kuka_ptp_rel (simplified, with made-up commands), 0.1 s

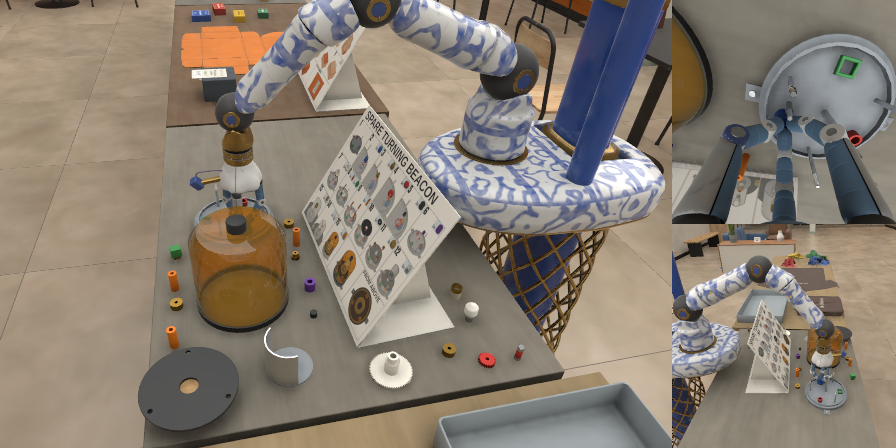R joints -5 58 -12 81 17 43 92, 605 -24 48, 1 2 -100, -28 -96 -2, 4, tips 0 -9 147, 10 6 147, -8 5 146. Torso joints 582. Base. Camera 635 894 722, -20 -77 -60, -97 23 4

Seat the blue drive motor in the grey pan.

PTP_REL {A1 -0.03, A2 -0.06, A3 -0.01, A4 0.06, A5 -0.01, A6 -0.02, A7 0.02}
GRIP(0.0)
